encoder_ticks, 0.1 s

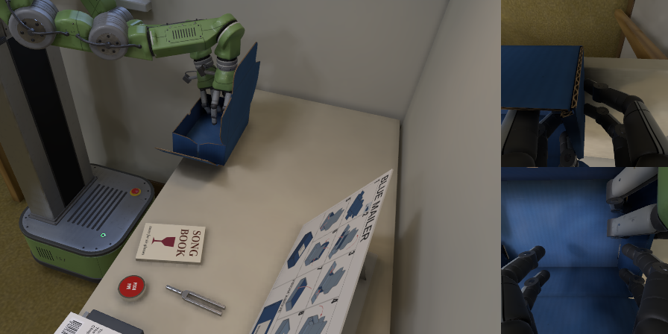R joints -28 28 36 34 37 -121 -23, 581 48 76, 4 -6 -100, -2 100 -6, 98, tips 19 -58 147, 18 56 147, -18 56 147, -18 -58 147. L joints -9 -19 46 77 32 -98 -52, 532 123 27, 38 -8 -92, 3 100 -8, 2, tips 18 3 143, 18 -15 141, -18 -14 143, -18 4 144. Torso joints 684. Base. Camera 922 -951 802, -18 72 -67, 95 30 6
1730,2370,2458,2431,2473,676,1790,98,19,-58,147,18,56,147,-18,56,147,-18,-58,147,1950,1836,2570,2929,2407,928,1455,2,18,3,143,18,-15,141,-18,-14,143,-18,4,144,684,0,0,2048

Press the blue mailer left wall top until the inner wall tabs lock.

1726,2369,2452,2432,2459,683,1789,100,19,-58,147,18,59,146,-18,60,146,-18,-58,147,1950,1837,2570,2928,2409,928,1453,0,18,-21,127,18,22,114,-18,22,121,-18,-31,117,684,0,0,2048
